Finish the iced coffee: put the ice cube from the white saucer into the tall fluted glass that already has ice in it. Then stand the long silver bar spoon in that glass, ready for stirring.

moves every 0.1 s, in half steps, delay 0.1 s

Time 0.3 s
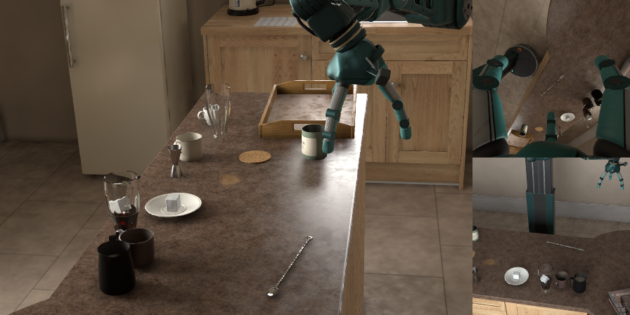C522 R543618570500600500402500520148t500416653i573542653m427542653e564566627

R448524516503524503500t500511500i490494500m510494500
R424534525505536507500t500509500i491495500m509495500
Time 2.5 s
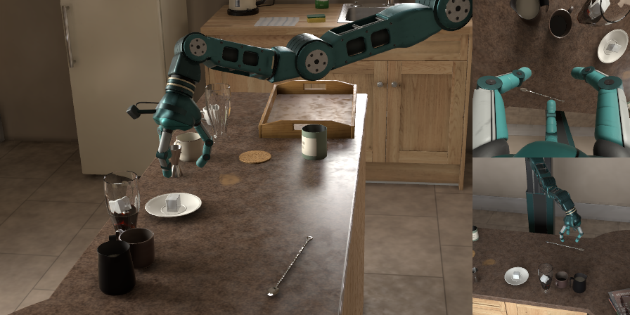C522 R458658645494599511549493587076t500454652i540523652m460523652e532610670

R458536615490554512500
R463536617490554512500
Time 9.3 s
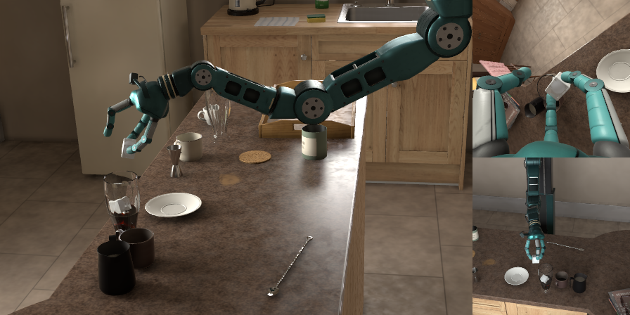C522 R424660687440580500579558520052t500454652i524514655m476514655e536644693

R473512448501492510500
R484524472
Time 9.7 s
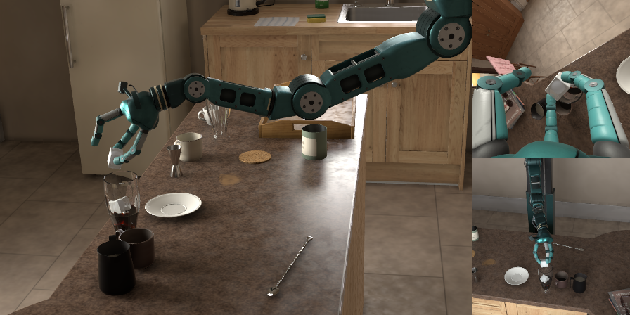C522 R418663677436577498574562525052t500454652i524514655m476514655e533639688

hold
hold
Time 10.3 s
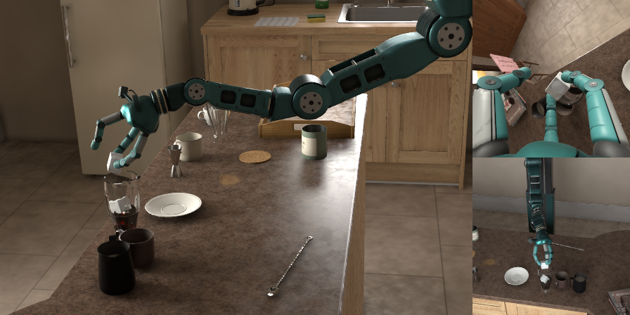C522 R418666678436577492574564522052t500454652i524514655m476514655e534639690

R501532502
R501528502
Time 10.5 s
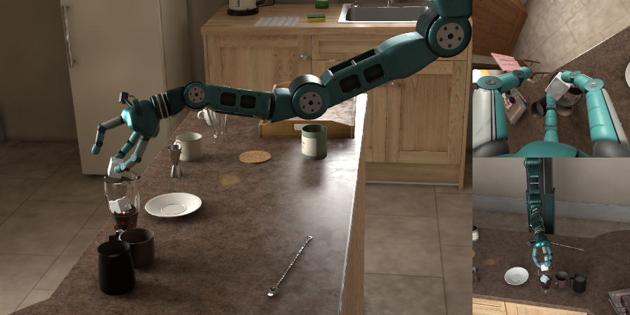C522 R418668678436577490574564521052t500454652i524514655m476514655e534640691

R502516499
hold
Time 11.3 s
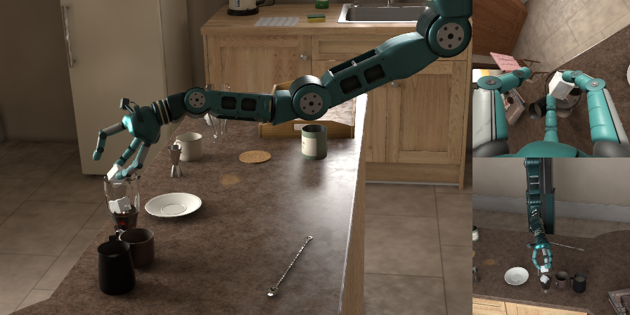C522 R418672678436576489574564521055t500454652i527515655m473516655e534640691

Ri501501499m499500499
Ri499500498m501500498
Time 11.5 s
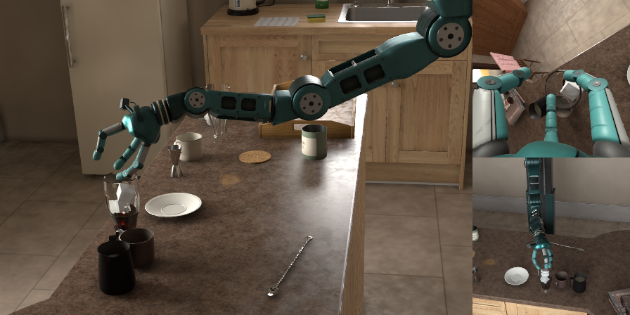C522 R418672678436576489574564521059t500454652i529517655m471517655e534640691

hold
hold
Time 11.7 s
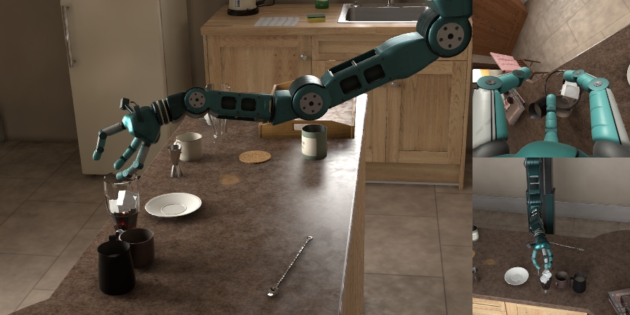C522 R418672678436576489574564521057t500454652i528516654m472516654e534640691

hold
Ri501500499m499500499
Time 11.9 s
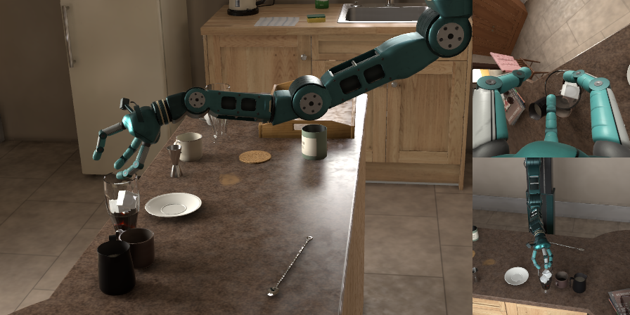C522 R418672678436576489574564521057t500454652i528516653m472516653e534640691

hold
hold
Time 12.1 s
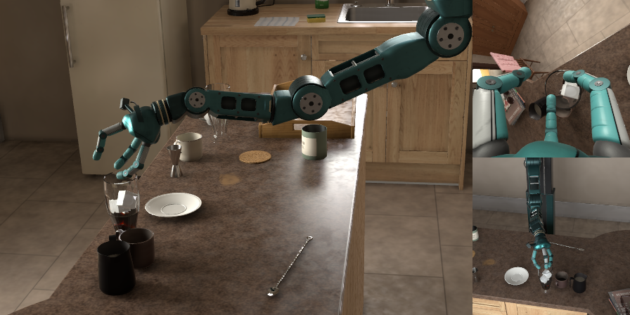C522 R418672678436576489574564521057t500454652i528516653m472516653e534640691

hold
R500484500
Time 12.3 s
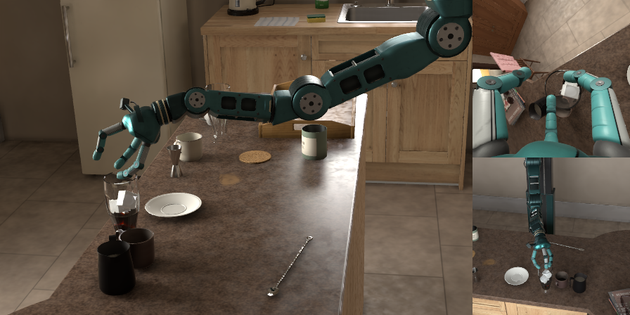C522 R418672678436576489574564521058t500454652i528516652m472516652e534640691

R500468500
R500462500
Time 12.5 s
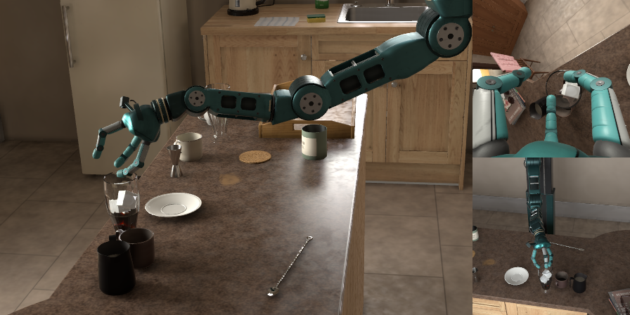C522 R418670678436576489574564521058t500454652i528516652m471517652e534640691

R500468500
R500480500
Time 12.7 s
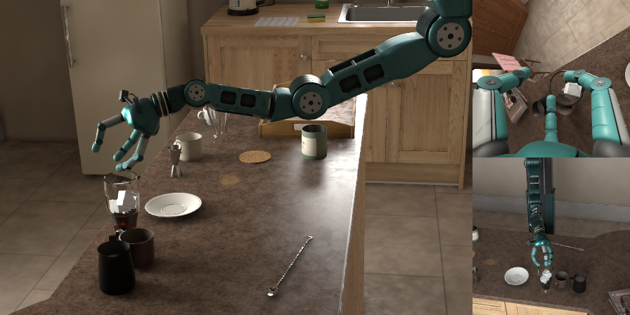C522 R418666678436576489574564521058t500454652i528516652m471517652e534640691

hold
hold
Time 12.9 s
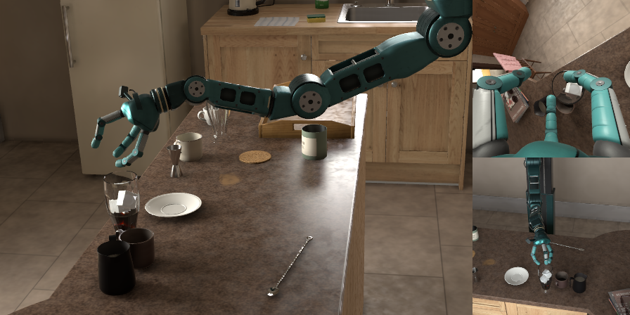C522 R418665678436576489574564521058t500454652i528516652m471517652e534639691

hold
Rt500498501i502501501m498501501
Rt500489503i513507504m487507504
Rt500475503i529517504m471517504
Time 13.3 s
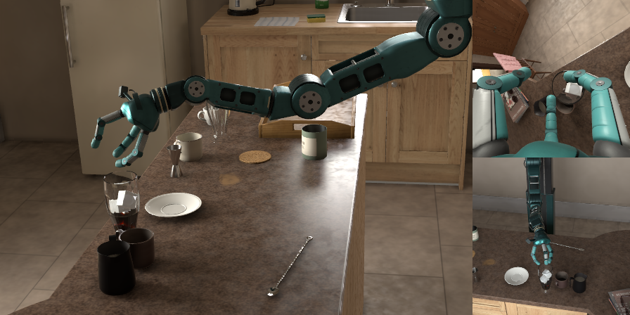C522 R418665678436576489574564521059t500453653i529517652m471517652e534639691

Rt500468500i534520501m462522500
Rt500475497i532519496m468519496
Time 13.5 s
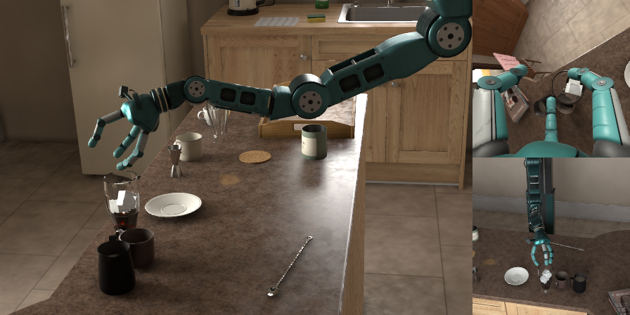C522 R418665678436576489574564521085t500442655i541523656m459523656e534639691

Rt500486497
Rt500494498
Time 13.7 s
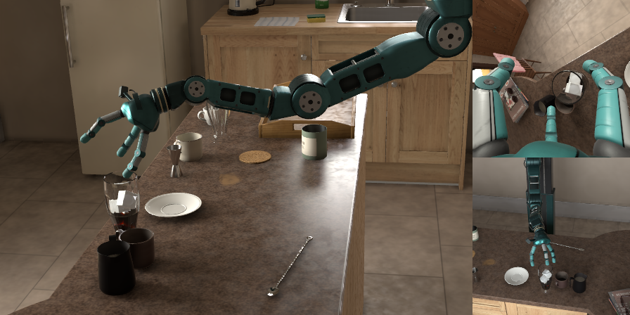C522 R418665678436576489574564521134t500421654i563536656m435537655e534639691

hold
hold
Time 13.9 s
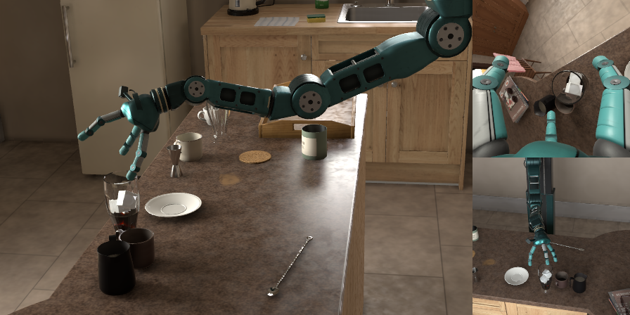C522 R418665678436576489574564521148t500416653i572541653m428541653e534639691

hold
R520500495501498496500t500511500i495497500m505497500
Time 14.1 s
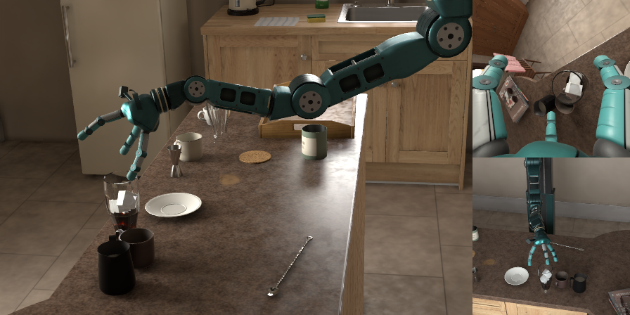C522 R418665678436576489574564521148t500415652i572542653m427542653e534639691

R541502490501496491500t500513500i490494500m510494500
R569510484502494489500t500512500i490494500m510494500
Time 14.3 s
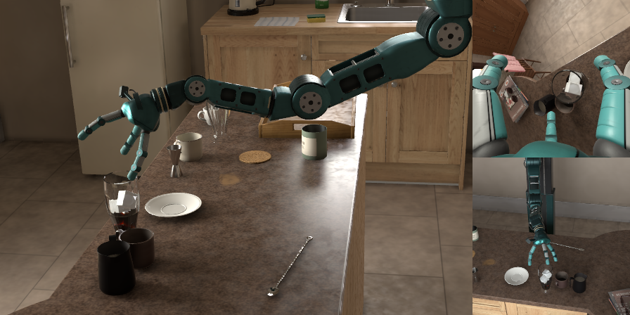C522 R420665678437577489574564521148t500418653i571541653m429541653e534641691

R589518481503492486500t500507500i491495500m509495500
R605528477504490482500t500505500i490494500m509495500
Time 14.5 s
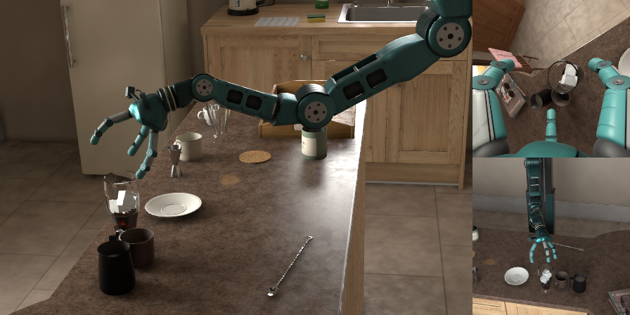C522 R426665677440579488576560523129t500428653i563537653m437537653e538648691

R608534474505488479500t500504500i490494500m510494500
R608542474505488479500t500505500i490494500m509495500
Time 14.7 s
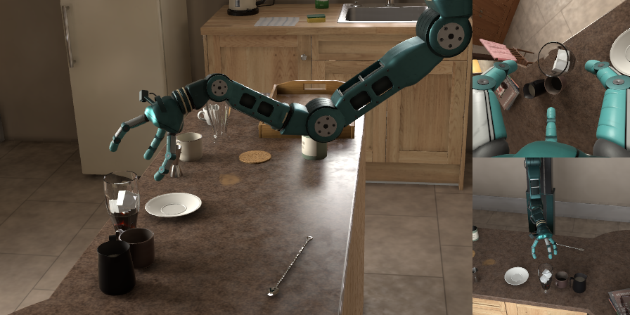C522 R437668674446583488579556527120t500431653i559534653m441534653e543656690

R608548474505488479500t500507500i490494500m510494500
R606550475505488477500t500508500i490494500m510494500
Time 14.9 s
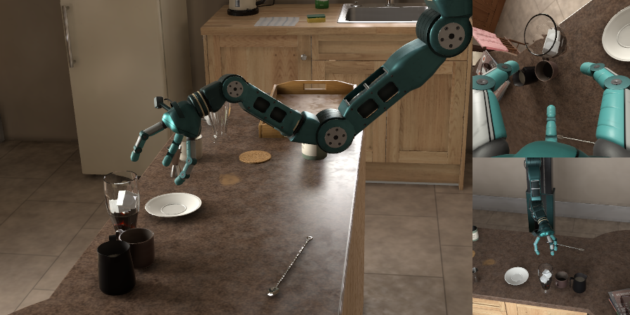C522 R449673672452587487581549531108t500434653i552530653m447530653e549663689

R606552475506488476500t500508500i490494500m510494500
R604556476507488478500t500508500i490494496m510494498
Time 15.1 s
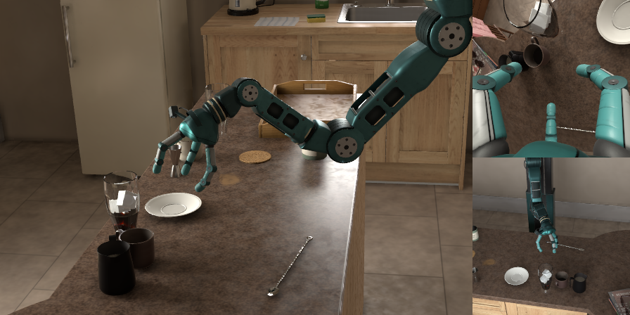C522 R461678669459590487583543535096t500439653i546527653m453527653e555668689

R602558476507486478500t500508499i490494491m510494492
R600560477507486478500t500508499i490494487m510494488
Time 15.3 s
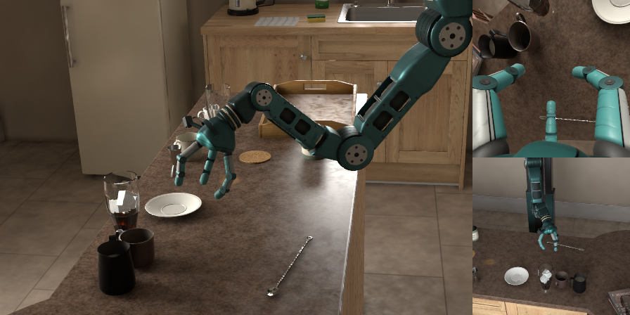C522 R472684667466593488584536540083t500444653i540523652m459524652e561673688

R599560475508488480500t500510499i490494488m511494486
R599564475508488480500t500512494i490494492m510494491
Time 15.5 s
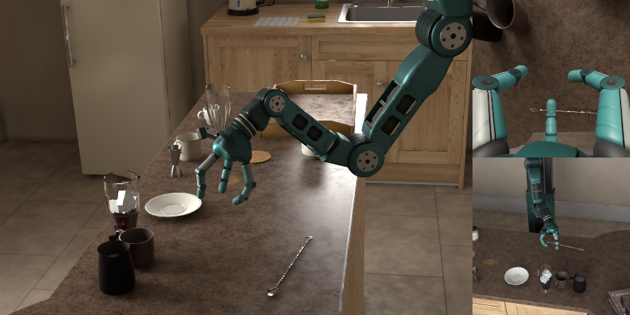C522 R483690665474596489585528545068t500449652i533519644m467519646e567677687

R598564476508488480500t500512490i492495496m509495495
R596566476510488480500t500511487i498499498m502499498
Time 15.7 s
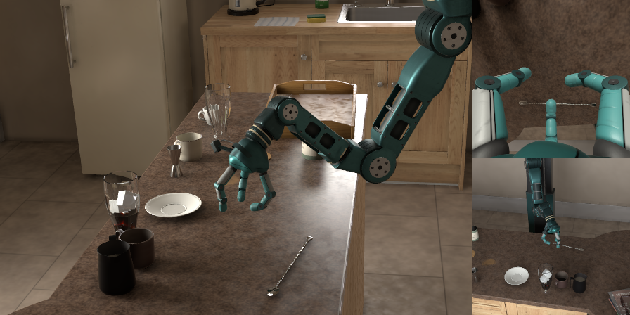C522 R494697662481598491584521549054t500456651i527515638m473516638e574681687

R594568477510488481500t500512490i497498500m503498500
R584564480508490482500t500510494m502499500
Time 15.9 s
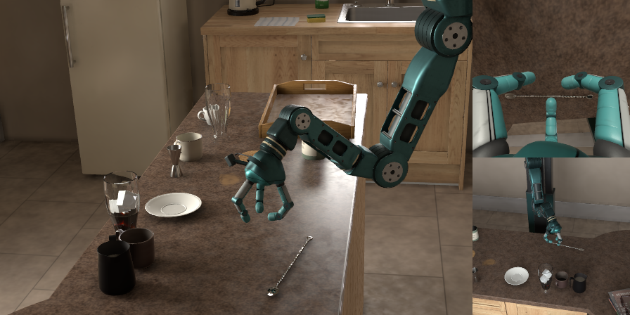C522 R505704660488599494583514554043t500464642i523513636m477513637e580684686

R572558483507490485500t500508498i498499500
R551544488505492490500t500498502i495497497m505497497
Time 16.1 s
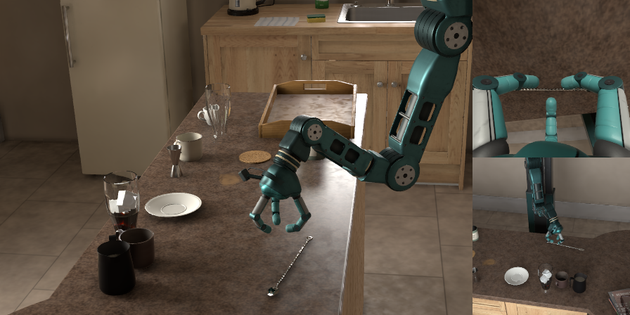C522 R514711658494600497582507557037t500471637i522513637m477513637e587687687

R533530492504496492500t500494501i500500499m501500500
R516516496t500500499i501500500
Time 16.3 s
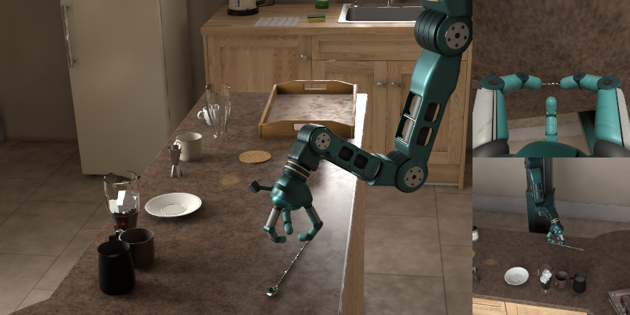C522 R521716656498600499580502560033t500474637i521512636m479512636e591688687

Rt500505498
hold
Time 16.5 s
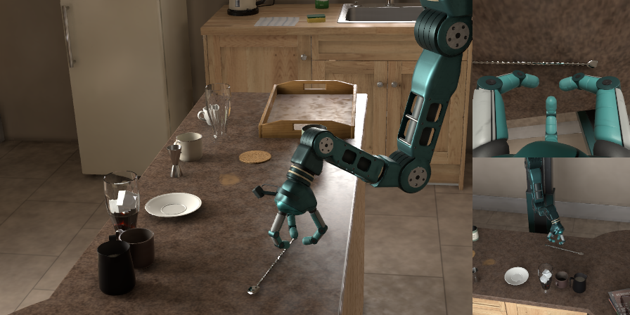C522 R523718656500600500580500560035t500470638i520512635m480512636e593688687

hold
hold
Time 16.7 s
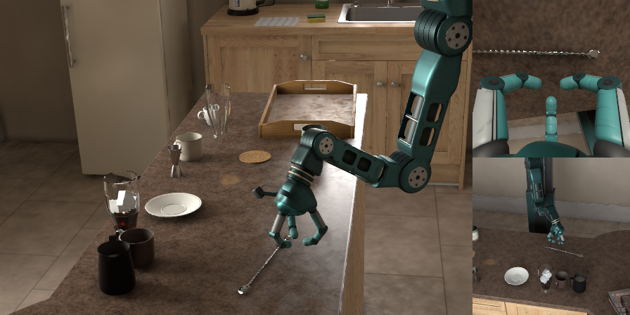C522 R523718656500600500580500560033t500475636i521512636m479512636e593688687

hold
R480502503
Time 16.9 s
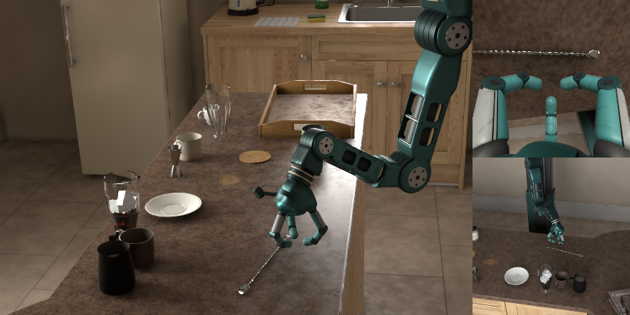C522 R523718656500600500580500560032t500475636i521512636m479512636e593688687

R460506508500502500500
R446510511
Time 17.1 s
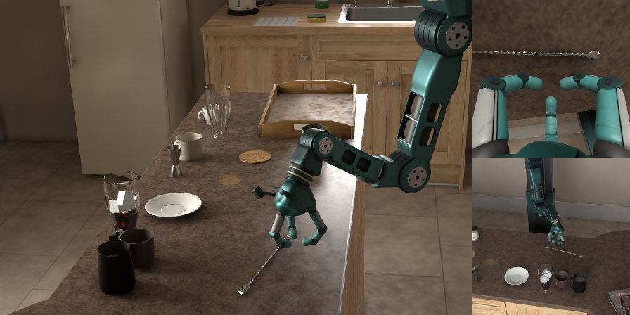C522 R521718656500600500580500560032t500475636i521512636m479512636e592688687

R442512510500502500500
R456514507500502500500
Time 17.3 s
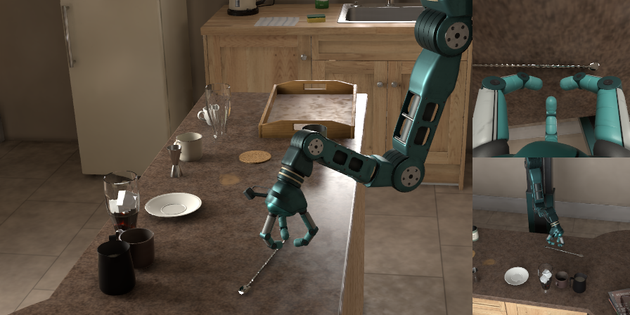C522 R516719657500600500580500560032t500475636i521512636m479512636e588687686

R474516505501502502500
R489520504
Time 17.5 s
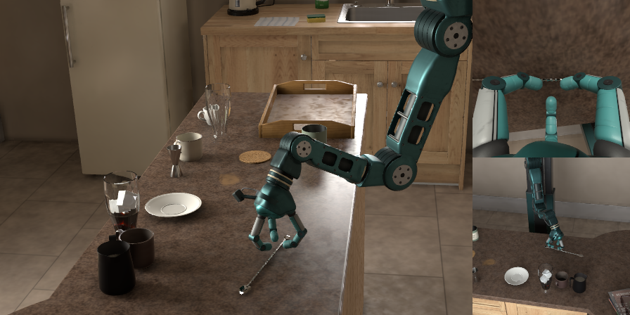C522 R510721658501600500581499559032t500475636i521512636m479512636e584685686

R496520501
R500520500
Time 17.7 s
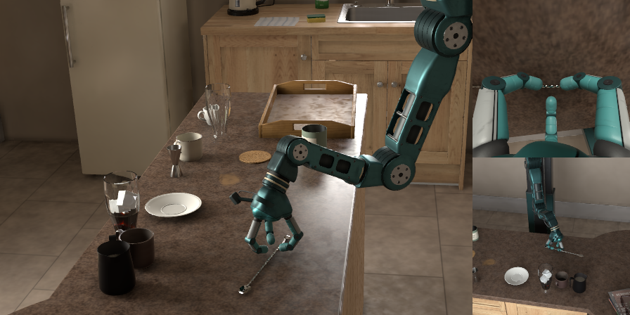C522 R509723658500600500581500559032t500475636i521512636m479512636e583685686

R500518500
R500512500
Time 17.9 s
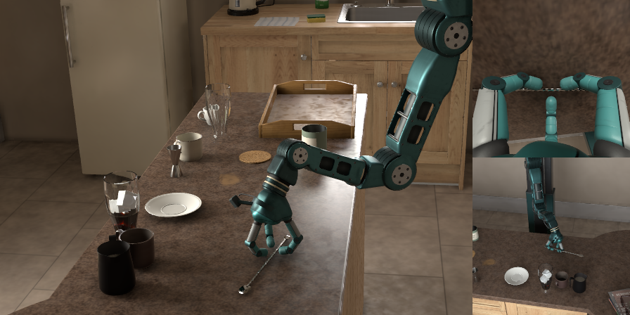C522 R509725658500600500581500559032t500475636i521512636m479512636e584686686

hold
Rt500499501i500500501
